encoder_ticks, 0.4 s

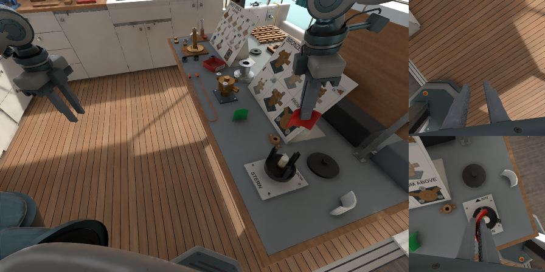R joints 134 17 -127 106 -57 75 148, 542 -123 265, 1 -21 -98, -99 -16 3, 7. L joints 65 92 -54 116 96 -100 -55, 407 557 188, 0 -1 -100, 99 17 0, 29. Torso joints 657. Base. Camera 130 24 579, 62 20 -76, 31 -95 0
3577,2243,604,3258,1402,2899,3738,7,2791,3098,1439,3372,3143,916,1420,29,657,0,0,2048

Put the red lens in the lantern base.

3529,2209,544,3300,1346,2811,3885,0,2791,3099,1438,3373,3143,917,1419,29,657,0,0,2048
